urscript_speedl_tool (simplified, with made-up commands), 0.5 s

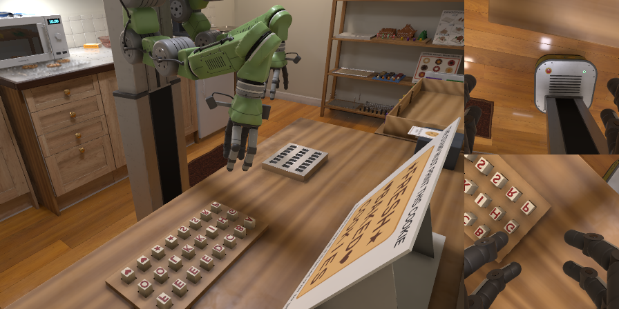R 3 356 672, -19 98 -10, -13 8 99, 56, tips 18 -41 147, 18 31 147, -18 31 147, -18 -31 147. L 158 359 1226, 0 100 0, -46 0 -89, 126, tips 18 74 147, 18 -74 147, -18 -74 147, -18 74 147. Base. Camera 486, -1 46 89, 100 2 0

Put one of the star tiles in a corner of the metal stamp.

right: speedl(in_tool([0.120, -0.132, 0.035, 0.15, 0.18, -0.62]), a=5)
right: rq_move(197)
right: set_thumb([0.000, 0.019, -0.002])
right: set_index([0.000, -0.014, -0.002])
right: set_middle([0.000, -0.014, -0.002])
right: set_ring([0.000, 0.014, -0.002])
left: speedl(in_tool([0.000, 0.001, 0.000, 0.00, 0.00, 0.00]), a=5)
left: rq_move(0)
left: set_thumb([0.000, 0.000, 0.000])
left: set_index([0.000, 0.000, 0.000])
left: set_middle([0.000, 0.000, 0.000])
left: set_ring([0.000, 0.000, 0.000])
set_base([0.000, 0.000, 0.000])
